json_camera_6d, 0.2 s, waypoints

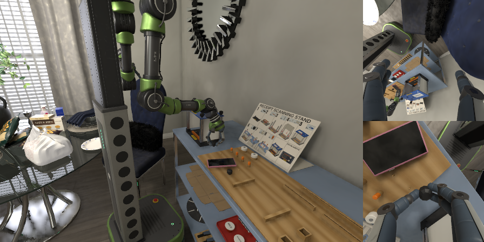R 197 134 1063, -5 93 36, -94 -17 30, 14, tips 0 -14 144, 12 16 146, -12 18 146. L -396 -352 1535, 31 93 18, 45 -31 83, 126, tips 0 75 145, 12 -74 147, -12 -74 147. Base. Camera 582, -2 -94 -34
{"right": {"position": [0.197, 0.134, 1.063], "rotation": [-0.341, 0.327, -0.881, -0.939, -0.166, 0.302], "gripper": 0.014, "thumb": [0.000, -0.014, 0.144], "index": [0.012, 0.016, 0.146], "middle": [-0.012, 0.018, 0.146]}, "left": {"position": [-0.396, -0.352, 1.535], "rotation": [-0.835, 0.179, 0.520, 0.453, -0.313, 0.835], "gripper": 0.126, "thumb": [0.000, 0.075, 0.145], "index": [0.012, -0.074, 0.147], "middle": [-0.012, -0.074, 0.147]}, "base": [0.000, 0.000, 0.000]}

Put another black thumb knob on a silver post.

{"right": {"position": [0.210, 0.060, 1.081], "rotation": [-0.167, 0.342, -0.925, -0.984, -0.109, 0.138], "gripper": 0.000, "thumb": [0.000, 0.008, 0.133], "index": [0.012, -0.004, 0.138], "middle": [-0.012, -0.002, 0.138]}, "left": {"position": [-0.396, -0.352, 1.536], "rotation": [-0.831, 0.176, 0.528, 0.463, -0.307, 0.831], "gripper": 0.126, "thumb": [0.000, 0.075, 0.145], "index": [0.012, -0.074, 0.147], "middle": [-0.012, -0.074, 0.147]}, "base": [0.000, 0.000, 0.000]}
